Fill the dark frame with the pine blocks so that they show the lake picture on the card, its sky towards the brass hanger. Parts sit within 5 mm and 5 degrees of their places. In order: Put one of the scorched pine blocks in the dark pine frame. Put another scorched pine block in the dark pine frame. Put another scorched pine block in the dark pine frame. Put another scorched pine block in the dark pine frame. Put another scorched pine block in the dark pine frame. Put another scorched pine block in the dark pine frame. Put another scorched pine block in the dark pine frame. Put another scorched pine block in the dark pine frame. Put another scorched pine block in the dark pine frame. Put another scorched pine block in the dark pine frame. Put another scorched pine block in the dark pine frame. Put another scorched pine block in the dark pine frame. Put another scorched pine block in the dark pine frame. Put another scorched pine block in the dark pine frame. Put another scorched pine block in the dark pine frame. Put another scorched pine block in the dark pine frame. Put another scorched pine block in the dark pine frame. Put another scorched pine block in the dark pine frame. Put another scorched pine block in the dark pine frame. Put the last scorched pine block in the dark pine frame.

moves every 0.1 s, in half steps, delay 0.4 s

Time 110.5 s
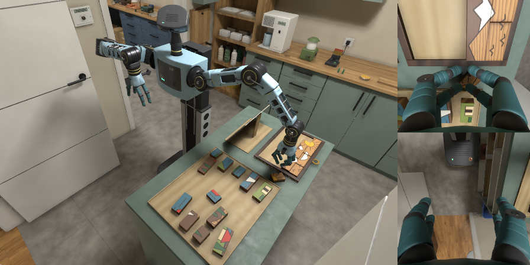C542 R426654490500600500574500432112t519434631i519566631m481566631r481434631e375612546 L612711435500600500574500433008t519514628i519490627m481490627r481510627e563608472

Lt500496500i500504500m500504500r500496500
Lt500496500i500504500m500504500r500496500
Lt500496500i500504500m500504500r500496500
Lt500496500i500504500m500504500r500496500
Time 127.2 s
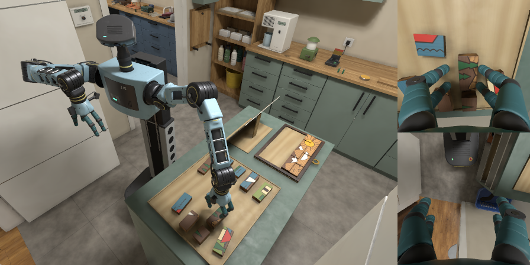C542 R384654428500600500588500452112t519434631i519566631m481566631r481434631e323612473 L526713369500600500569500428049t519532631i519467631m481467631r481532631e506605422

B536493507
B532494506
B528495506
B523496505
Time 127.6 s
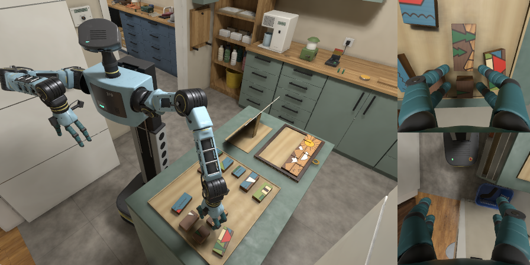C542 R374654413500600500589500454112t519434631i519566631m481566631r481434631e312612455 L518713357500600500571500430049t519532631i519467631m481467631r481532631e497605409

B519497504
B514498503
B510498502
B506499501
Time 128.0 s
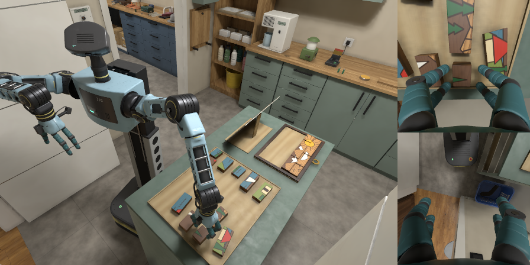C542 R368654402500600500590500456112t519434631i519566631m481566631r481434631e304612442 L513714349500600500573500431049t519532631i519467631m481467631r481532631e490605400

hold
hold
hold
hold
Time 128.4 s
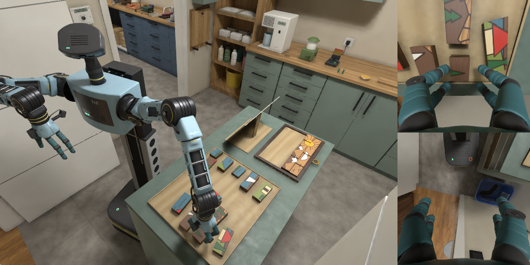C542 R366654397500600500590500456112t519434631i519566631m481566631r481434631e301612436 L511714345500600500573500432049t519532631i519467631m481467631r481532631e487605396

hold
hold
L494508510500502500500t500502500i500498500m500498500r500503500
L492520518
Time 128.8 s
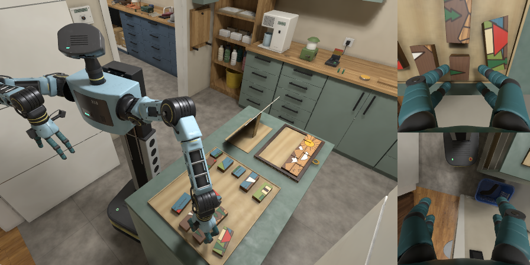C542 R366654397500600500590500456112t519434631i519566631m481566631r481434631e300612435 L511714345500600500573500432049t519532631i519467631m481467631r481532631e487605395

L490534519500504500500
L494542515
L497540506
L498532505
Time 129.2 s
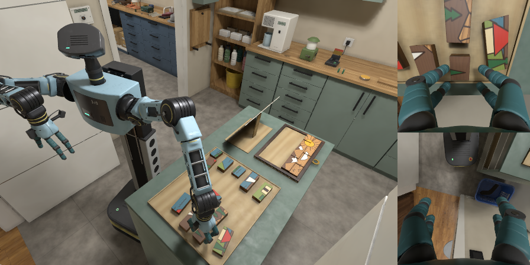C542 R365654397500600500590500456112t519434631i519566631m481566631r481434631e300612435 L510714345500600500573500431051t519533631i519466631m481467631r481533631e487605395

L499520503
hold
hold
hold
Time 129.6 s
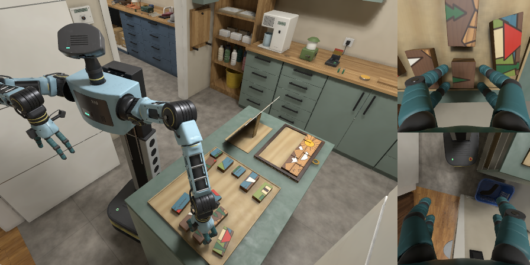C542 R366654397500600500590500456112t519434631i519566631m481566631r481434631e300612435 L509720347500600500572500430053t519534631i519465631m481466631r481534631e488608394

hold
Lt500495500i500505500m500505500r500495500
hold
Lt500495500i500505500m500505500r500495500
L497496504t500495500i500505500m500505500r500495500
L497492504t500495500i500505500m500505500r500495500
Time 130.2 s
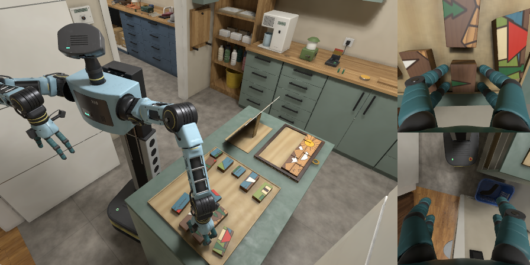C542 R365654397500600500590500456112t519434631i519566631m481566631r481434631e300612435 L509722347500600500572500430053t519534631i519465631m481466631r481534631e488610394

L499484503t499500500i500501500m500501500r500499500
L499464503t500497499i500507498m500507498r500494499
L507442505t500493498i500513497m500513497r500489497
L541430516500498500500t500490498i500516496m500516496r500485496
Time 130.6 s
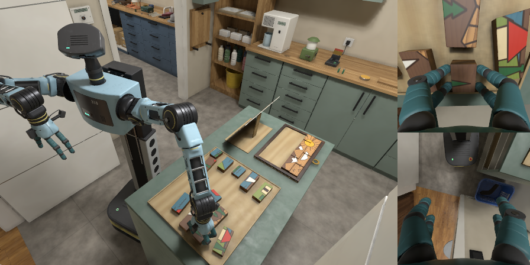C542 R366654397500600500590500456112t519434631i519566631m481566631r481434631e300612435 L509723347500600500572500430042t519529631i519470631m481471631r481529631e488610394

L582430532
L621450552500496500500
L643472567500496500500
L645490588500494500500
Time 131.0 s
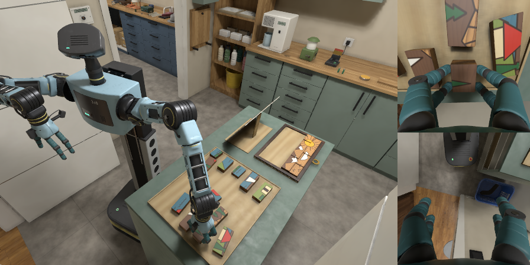C542 R366654397500600500590500456112t519434631i519566631m481566631r481434631e300612435 L509718347500600500572500430040t518528631i519472631m481472631r481528631e487607395

L637498607502494499500
L623500622
L605502627501496497500
L584500613501496497500
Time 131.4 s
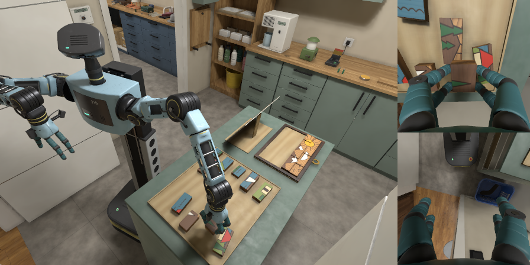C542 R365654397500600500590500456112t519434631i519566631m481566631r481434631e300612435 L525710353500600499573500432039t518527631i519472631m481472631r481528631e492605402

L562502594
L536500560
L518500531
hold
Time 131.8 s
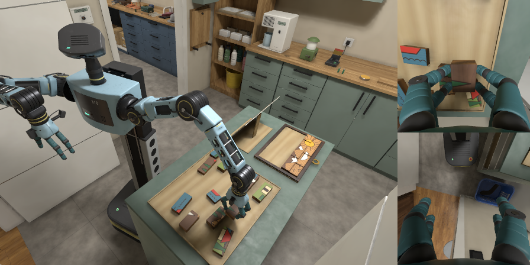C542 R366654397500600500590500456112t519434631i519566631m481566631r481434631e300612435 L545710370499600500575500434039t518527631i519472631m481472631r481528631e498608409

hold
hold
hold
B498501500
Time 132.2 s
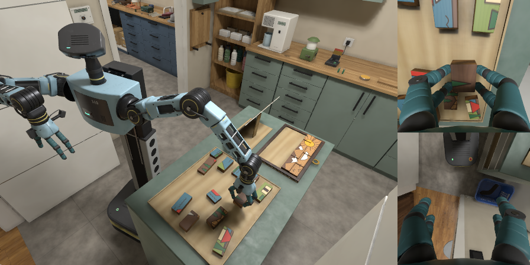C542 R366654397500600500590500456112t519434631i519566631m481566631r481434631e300612435 L553710381500600500576500435039t518527631i519472631m481472631r481528631e500609413

L499498503 B491502500
B481505499
B470507499
B460510498
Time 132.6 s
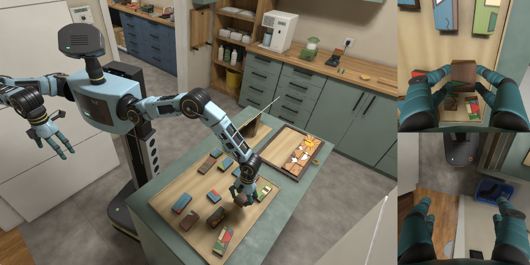C542 R365654397500600500590500456112t519434631i519566631m481566631r481434631e300612435 L553710382500600500576500435039t518527631i519472631m481472631r481528631e500609413

B451512498
B443514498
B438516498
B434517497
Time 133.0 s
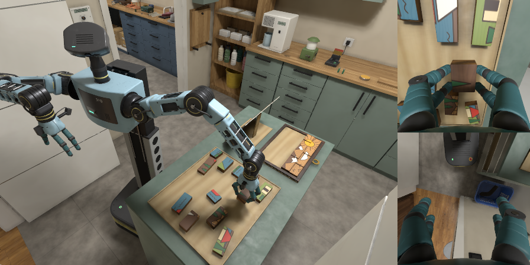C542 R371654403500600500590500456112t519434631i519566631m481566631r481434631e305612441 L559710388500600500576500434039t518527631i519472631m481472631r481528631e505609419

L499498503 B431517497
B430517497
B431517498
B433517498
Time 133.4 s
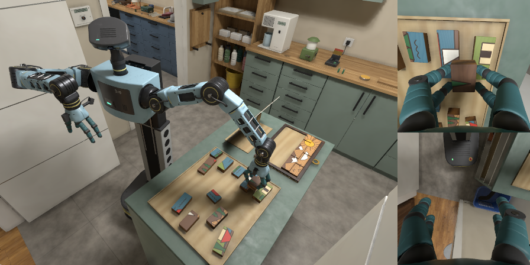C542 R386654423500600500590500456112t519434631i519566631m481566631r481434631e319612459 L574710406500600500575500434039t518527631i519472631m481472631r481528631e519609436

B437516498
B444514497
B451512498
B459510499
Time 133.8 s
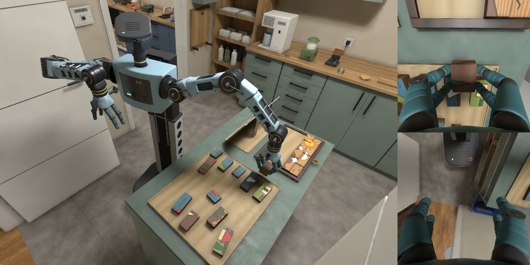C542 R405654445500600500589500455112t519434631i519566631m481566631r481434631e338612482 L592710427500600500575500433039t518527631i519472631m481472631r481528631e537609457

B469508499
B480505499
B490502499
hold
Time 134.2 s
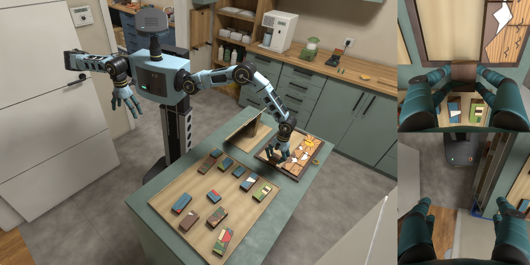C542 R419654463500600500589500454112t519434631i519566631m481566631r481434631e353612501 L607710444500600500574500433039t518527631i519472631m481472631r481528631e553609474

hold
hold
hold
hold
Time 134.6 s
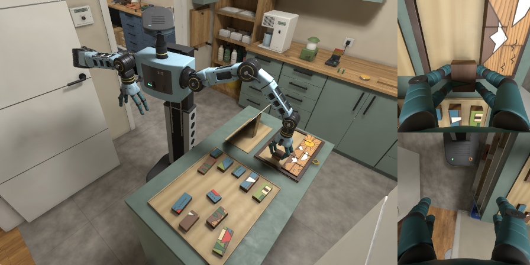C542 R424654469500600500589500454112t519434631i519566631m481566631r481434631e359612509 L612710449500600500574500433039t518527631i519472631m481472631r481528631e559609482

hold
hold
hold
hold
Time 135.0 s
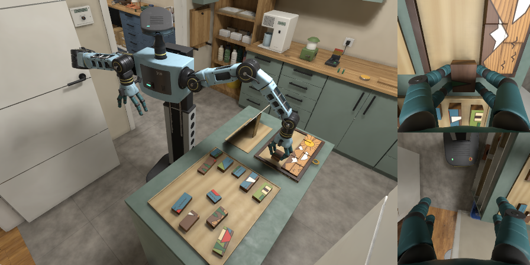C542 R423654468500600500589500454112t519434631i519566631m481566631r481434631e359612509 L611710448500600500574500433039t518527631i519472631m481472631r481528631e559609482

hold
hold
L508508514
L514520522
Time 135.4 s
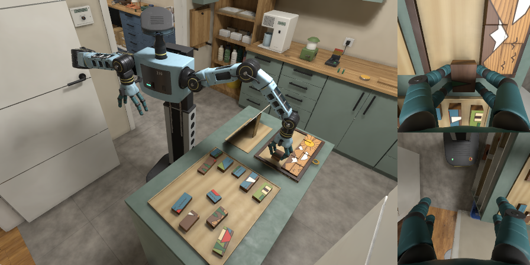C542 R424654468500600500589500454112t519434631i519566631m481566631r481434631e359612509 L611710448500600500574500433039t518527631i519472631m481472631r481528631e559609482

L514540522
L509556516
L502556508497500499500
L498546501
